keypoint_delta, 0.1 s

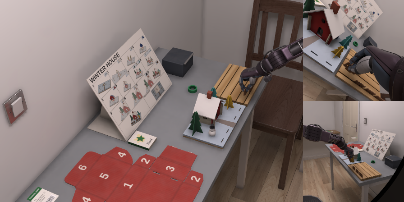R 341 1153 1478, -6 100 3, -88 -7 47, 0, tips 12 33 105, 20 45 105, 4 44 106, -9 35 47, -18 35 43. Base. Camera 1242, -3 63 78, 100 5 0

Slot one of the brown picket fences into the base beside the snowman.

R476484456502499503502499503t501512496i499495498m500493496r500500500l500500500 B500500500
